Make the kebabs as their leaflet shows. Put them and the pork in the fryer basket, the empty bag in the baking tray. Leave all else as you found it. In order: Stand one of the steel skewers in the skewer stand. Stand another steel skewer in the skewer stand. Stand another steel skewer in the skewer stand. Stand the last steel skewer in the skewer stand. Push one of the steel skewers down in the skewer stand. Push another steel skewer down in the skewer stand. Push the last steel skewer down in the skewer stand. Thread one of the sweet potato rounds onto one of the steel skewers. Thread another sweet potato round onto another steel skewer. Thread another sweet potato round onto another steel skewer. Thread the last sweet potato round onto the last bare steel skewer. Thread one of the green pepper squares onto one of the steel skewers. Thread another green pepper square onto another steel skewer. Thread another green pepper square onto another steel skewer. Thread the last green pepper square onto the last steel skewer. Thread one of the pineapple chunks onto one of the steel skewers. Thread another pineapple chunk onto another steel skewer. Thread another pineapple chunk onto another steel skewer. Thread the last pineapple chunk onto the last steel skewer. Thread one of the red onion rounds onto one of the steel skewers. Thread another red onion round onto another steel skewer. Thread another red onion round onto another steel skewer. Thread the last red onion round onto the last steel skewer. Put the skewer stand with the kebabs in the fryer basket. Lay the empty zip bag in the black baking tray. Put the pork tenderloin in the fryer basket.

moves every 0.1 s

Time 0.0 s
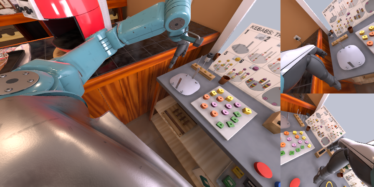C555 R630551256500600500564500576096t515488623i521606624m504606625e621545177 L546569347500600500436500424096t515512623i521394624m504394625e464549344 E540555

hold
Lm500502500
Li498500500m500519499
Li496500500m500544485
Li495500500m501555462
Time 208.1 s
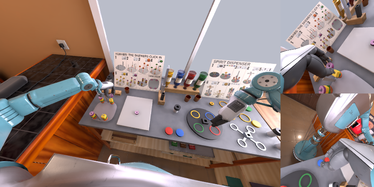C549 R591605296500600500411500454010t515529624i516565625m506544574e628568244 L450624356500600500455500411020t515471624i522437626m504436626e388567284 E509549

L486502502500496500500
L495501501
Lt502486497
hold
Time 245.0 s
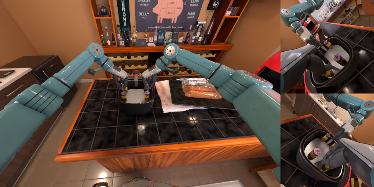C543 R514589358500600500400500498000t516540623i517551625m506545563e584549308 L476589357500600500400500498000t516459623i517448625m506455563e424555296 E494543

R501520501 L500520501
R501512500 L500513499
R500505499 L499505499
hold
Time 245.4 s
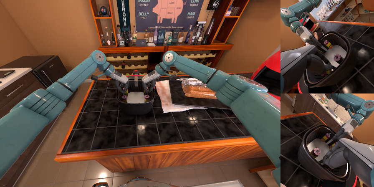C543 R514596358500600500400500498000t516540623i517551625m506545563e583552307 L476596357500600500400500498000t516459623i517448625m506455563e425558295 E494543

hold
R501499500 L500499500
R501500500t504529487i507469483 L500500500500499500500t503472486i506529483
R500500500t501510497i502489496 L501500500t501490497i502511496
R499500500t500499500i500501500 L501500499t500501500i500499500
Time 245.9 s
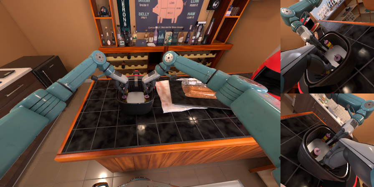C543 R514596358500600500400500498000t516539624i517551626m506545563e583552307 L476596357500600500400500497000t516460624i517448625m506455563e425558296 E494543

Ri500501500 Lt500501500
R499499500t500499499i500502499 L501499500t500501499i499498499
R499492500t500499499i500502499 L501493500t500501499i499498499
R499486500t500495500i499507500m500500502 L501486500t500504500i499494500m500500502
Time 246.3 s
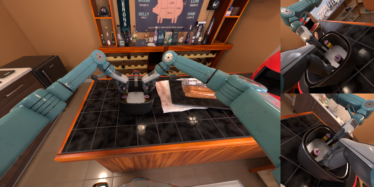C543 R513595358500600500400500498000t515537624i517553625m506545563e583552308 L476595357500600500400500497000t515463624i516446625m506455563e425558296 E494543

R500489499t500494500i499508500m500501504 L500488500t500505500e499491502
R500496499m500500505 Lt500505501i499495501m500501507
Rt500499500m500499507 Lt500502500m500503506
Ri500501501 Li500499500m500501507
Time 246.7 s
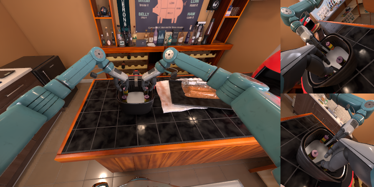C543 R513592358500600500400500498007t515531624i516561625m506545569e583551308 L476592357500600500400500497004t515468624i515439626m507456569e425556296 E494543

R500498500t500497501i499505501m500500503 L500498500t500502500i500497500m500500505
R500490500t500491500i499510500m500500502 L500490499t500508501i500492500
R500482500t500485500i500515499m500500502 L500482500t500514501i500486500m500500502
R500481500500502500500t500485500i500515500 L500481500500499500500t500517500i500483500
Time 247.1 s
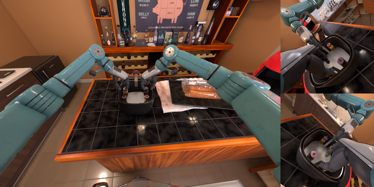C543 R513588358500600500400500498018t515524624i515570625m506544573e583549308 L476588357500600500400500497015t515474625i516432626m507457573e425554296 E494543

R501484500500504500500m500500501 L501485500500497500500
R502491499500507500500 L501492500500492500500
R503497499500510500500 L500497501500488500500
R504500499500514500500t500499500e516495495 L500500500500485500500
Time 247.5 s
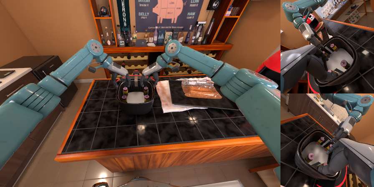C543 R514584358500600500400500508033t515514624i515580626m506544574e586547307 L476584357500600500401500487033t515486624i516420625m507457574e422554296 E494543

R504500498500517500500e517496494 L501500500500483500500
R505499498500518501500m500499501e518496493 L501501501500482500500
R505500498500518501500e515497494 L501500501500481499500
R505500499500519500500 L500500501500481499500
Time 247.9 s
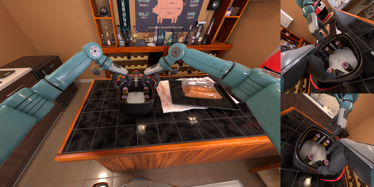C543 R516584357499600500406499533033t515513624i515580626m506543574e593545305 L476584357500600500408500461033t515487624i516420625m507457574e416556294 E494543

R505500498500519500500 L500500501500482500500
R505500498500518500500 L500500500500482500500
R505500498500518500500 L501500500500481500500e491499497
R504500498500519500500 L501500501500481500500
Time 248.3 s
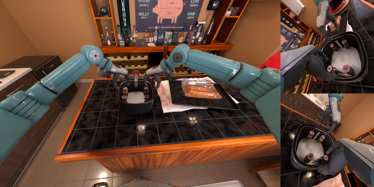C543 R518584356500600500418500558033t515513624i515580626m506543575e597544303 L477584357500600500422500438033t515487624i516420625m507457574e413557292 E494543

R505500499500519500500 L501500501500481500500
R505500499500518500500 L500500501500481500500
R505500498500518500500 L500500500500481500500
R505500498500519500500e500494500 L501500500500482500500
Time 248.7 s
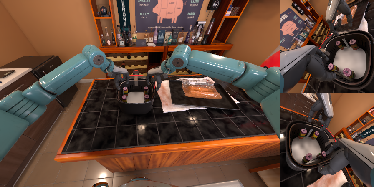C543 R520584355500600501437499578033t515513624i515580626m506543575e599542302 L477584358500600500442500418033t515487624i516420625m507457574e412557292 E494543

R505500498500519500500 L501500501500482500500
R505500499500518500500 L501500501500481500500
R505500499500518500500 L501500501500481500500
R504500498500518500500 L501500500500482500500
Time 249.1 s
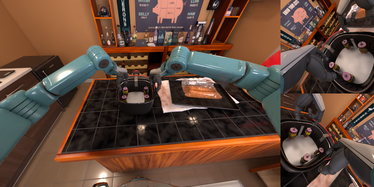C543 R522584355500600501461499592033t515513624i515580626m506543575e599541302 L477584358500600500467500406033t515487624i516420625m507457574e414557292 E494543

R504500498500518500500 L501500500500482500500
R505500498500519500500 L500500501500485500500
R504500498500519500500 L501500501500489500500
R504500498499518499500e490495505 L500500500500494500500
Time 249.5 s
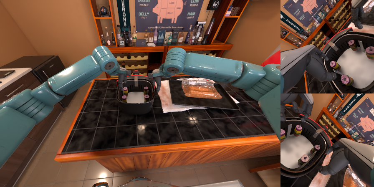C543 R524584354500600501487499599033t515513624i515580626m506543575e597541303 L478584358501600500488500401033t515487624i516420625m507457574e417557294 E494543

R505500499499517499500e492495504
R504500499500515500500e494497503
R503500499500511500500
R501500499500506499500
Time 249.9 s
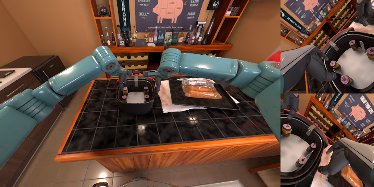C543 R526584354500600500509500600033t515513624i515580626m506543575e594539304 L477584358501600500490500401033t515487624i516420625m507457574e417557294 E494543

hold
R500500500500500500500 L500500500
hold
B500499500
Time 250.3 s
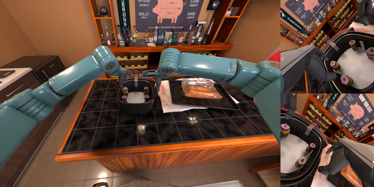C543 R526584354500600500511500599033t515513624i515580626m506543575e593539305 L477584358501600500490500401033t515487624i516420625m507457574e417557294 E494543

B500495500
B500487500
B500478500
B500469500
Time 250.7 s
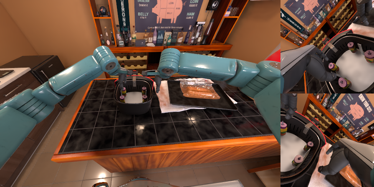C543 R526584353501600500511500599033t515513624i515580626m506543575e594539305 L478584358501600500490500401033t515487624i516420625m507457574e418557294 E494543

B500461500
B501454500
B501447499
B500442499
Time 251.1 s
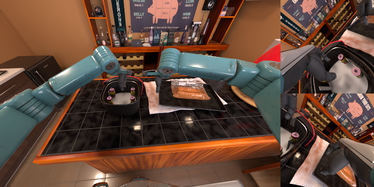C543 R526584353500600500511500599033t515513624i515580626m506543575e594539305 L478584358501600500490500401033t515487624i516420625m507457574e417557294 E494543

B500438500
B501435500
B501433500
B501432499
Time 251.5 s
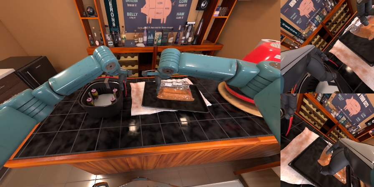C543 R526584353500600500511500599033t515513624i515580626m506543575e593539305 L478584358501600500490500401033t515487624i516420625m507457574e417557294 E494543

B500432499
B500434500
B500438500
B501442500
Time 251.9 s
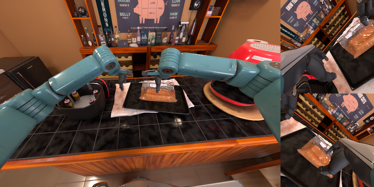C543 R526584354500600500511500599033t515513624i515580626m506543575e593539305 L477584358500600500490500401033t515487624i516420625m507457574e416557294 E494543

B501447500
B501453500
B500460499
B500468499
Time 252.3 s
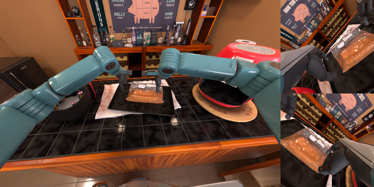C543 R526584353500600500511500599033t515513624i515580626m506543575e593539305 L477584358500600500490500401033t515487624i516420625m507457574e416557294 E494543

B500477500
B500486500
hold
hold
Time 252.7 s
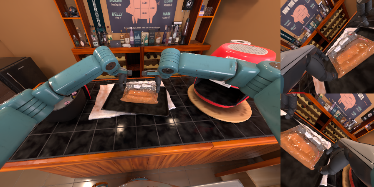C543 R526584353500600500511500599033t515513624i515580626m506543575e593539305 L477584358500600500490500401033t515487624i516420625m507457574e416557294 E494543

hold
hold
hold
R501511501 L499511502
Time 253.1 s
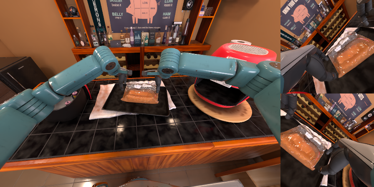C543 R526584353500600500511500599033t515513624i515580626m506543575e593539305 L477584358501600500490500401033t515487624i516420625m507457574e417557294 E494543

R500524502 L495523503
R500536503 L492536505
R500542504 L492542506
R500543503 L494542505500501501500
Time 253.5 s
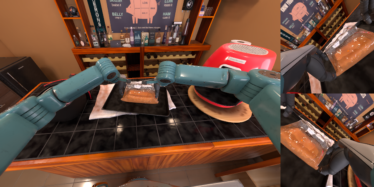C543 R526597355500600500511500599033t515513624i515580626m506543575e593547305 L475597360501600500490500401033t515487624i516420625m507457574e416563291 E494543

R500539502e498517499 L496538503
R501533501e498513499 L497532502
R501527500e498511499 L499527501
R500522500 L500523500
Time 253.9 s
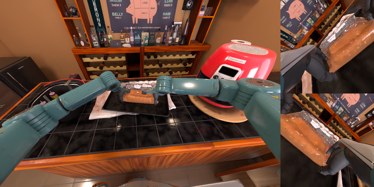C543 R526612355500600500511500599033t515513624i515580626m506543575e592553304 L473612361499600500489500401033t515487624i516420625m507457574e416570289 E494543

R500519500 L501519499
R500512500 L500512500
L499506500i499500500
hold
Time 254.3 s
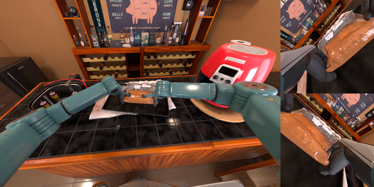C543 R526616356500600501511499599033t515514624i515580626m506543575e591555304 L474616362500600501489501401033t515487624i516420625m507457574e416572288 E494543

R500503500499501500500
hold
hold
Rt501503500i500497500 Lt500497500i500503500
Rt501505500i500495500 Lt500495500i500505500
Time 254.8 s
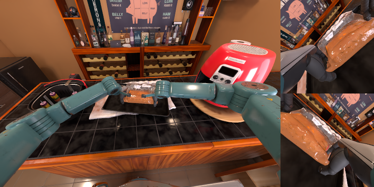C543 R526616356500600501511499599033t515514624i515580626m506543575e591555304 L474616361500600501488501401032t515486624i515420625m507457574e416572288 E494543

Rt500505500
Rt500505500i500495500 Lt500496500i500505500
Rt500504500i500494500 Lt500496500i500505500
R501504499t500504500 Li500505500
Rt500504500i500494500 Lt500496500i500505500
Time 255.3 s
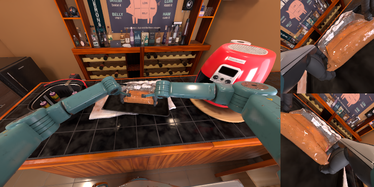C543 R526616356500600501511499599027t515518624i515576626m506543575e591555304 L474616362500600501489501401026t515481624i515424626m507457574e416572288 E494543

Rt500504500i500494500 Lt500496500i500505500
Rt500505500i500493500 Li500506500
Rt500505500i500493500 Lt500496500i500506500
Rt500505500i500492499 Li500506500
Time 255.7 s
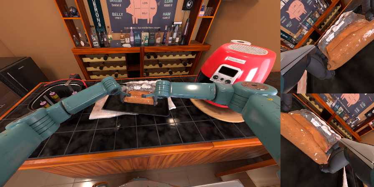C543 R526616356500600501511499599022t515522625i515573626m506543574e591555304 L474616362500600501489501401020t515478624i515427626m507457574e416572288 E494543

Rt500505500i500491499 Lt500496500i500507499
Rt500505500i501491499 Lt500496500i500507499
R501504499t500506500 Lt500496500i500507500
Rt500506500i501494500 Lt500496500i500505500
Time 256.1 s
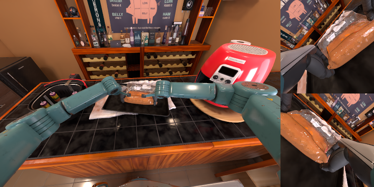C543 R526616356500600501511499599015t515525625i515566626m506543574e591555304 L474616361500600501489501401014t515474624i515433625m507457574e416572288 E494543

Rt500507500i500494500 Lt500495500i500505500
Rt500508499i500494500 Lt500495500i501507500
Rt500508499i501492499 Lt500495500
Rt500508499i501492499 Lt500495500i501508500
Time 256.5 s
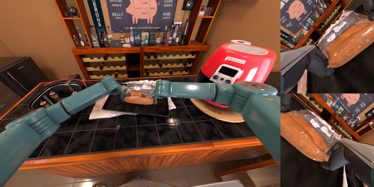C543 R526616356500600501511499599007t516531625i516562626m506543574e591555304 L474616362500600501489501401007t516470625i516437626m507457574e416572288 E494543

Ri501492499 Lt500495500i501509499
Rt499505500i500493500 Lt499495500i500509499
Rt499505500i501493500 Lt499494500i501509499
Rt499505500i501492499 Lt499494500i501508499
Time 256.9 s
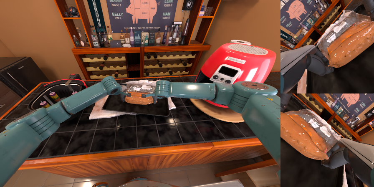C543 R526616356500600501511499599000t516536625i516556627m506543574e591555304 L474616362500600501489501401000t515465625i516444626m507457574e416572288 E494543

Rt499506500i501491498 Lt499493499i501508498
Rt499507500 Lt500492499i501507498
Rt500509497i501490497 Lt499492499i500502499
Rt502524489i505475489m500500497 Lt501481493i503516494m500500499
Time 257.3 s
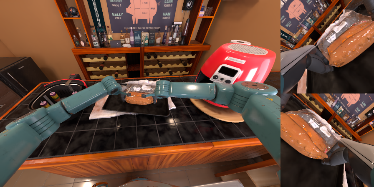C543 R526616356499600501511499599000t515539626i516554626m506543574e591555304 L474616361500600500489500401000t516463626i517448626m507457574e416572288 E494543

Rt504538479i508462478 Lt503467484i506530484m500500497
Rt505542475i509459473m500500497 Lt505456474i508541473
Rm500500497 Lm500500497
Rm500500497 Lt505456475i508540473m500500497
Rm500500497 Lm500500497
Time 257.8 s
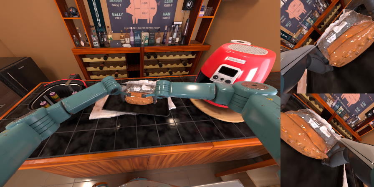C543 R526616356499600501511500599000t515538625i517552626m506543570e591555304 L474616361500600500489500401000t516462625i517449625m507457570e416572288 E494543

Rm500500497 Lm500500497
Rm500500497 Lm500500497
Rm500500497 Lm500500497
Rm500500497 Lm500500497
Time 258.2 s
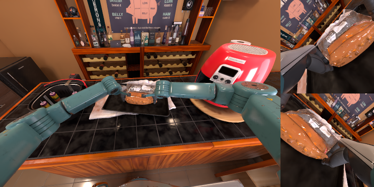C543 R526616356500600501511499599000t515538625i517552626m506543566e591555304 L474616361500600500489500401000t516462625i517449625m507457566e416572288 E494543

hold
Rm500501498 Lm500499498
hold
Rm500501499 Lm500499499
Rm500501499 Lm500499499
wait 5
L499503500500500500500
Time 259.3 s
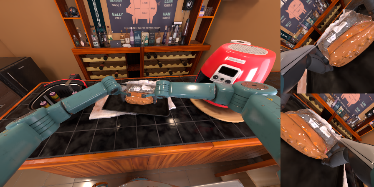C543 R526616356500600501511499599000t515538625i517552626m506545562e591555304 L474616361500600500489500401000t516462625i517449625m507455563e416572288 E494543

R501500501501499500500 L499498502501501500500
R501494502503498499500 L500492504503501500500
R502485505506498499500 L502482506506502499500
R502477507508497499500 L503473507508504498500e493490502
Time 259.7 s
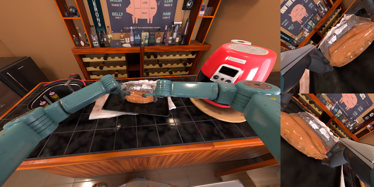C543 R526612357500600507509493599000t516538625i517552626m506545562e592554304 L475611363501600506486506401000t516462625i517449625m507455563e415571288 E494543

R501472508509496500500 L504467509510505498500e493487503
R501469509510496499500 L504466511510505499500
R501469510510497499500 L504466512510505498500
R502469511510498500500e505487499 L504466512510504498500
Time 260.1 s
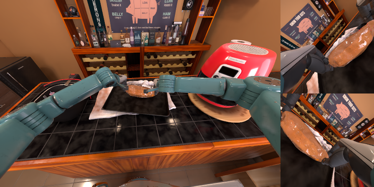C543 R527599362501598521503479598000t516538625i517552626m506545562e595550303 L476597368504598520479521404000t516462625i517449625m507455563e413566289 E494543

R503468513510499500500e505486499 L504466512510504498500
R503467513510499499500e502488500 L505467513510504497500
R503469513509499499500e502490500 L504469513509503497500
R502472512508500500500e501492500 L503472512508502498500
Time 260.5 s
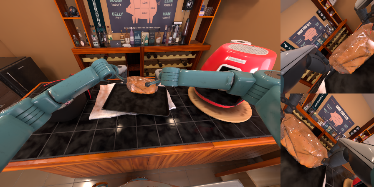C543 R528586368501594534502466594000t516538625i517552626m506545562e597545303 L478583374509594533476534409000t516462625i517449625m507455563e413562290 E494543

R502479510507501500500e501493500 L502479509506502499500
R502486506 L502485506504501499500
R501493502502500500500 L501493503502501499500
hold
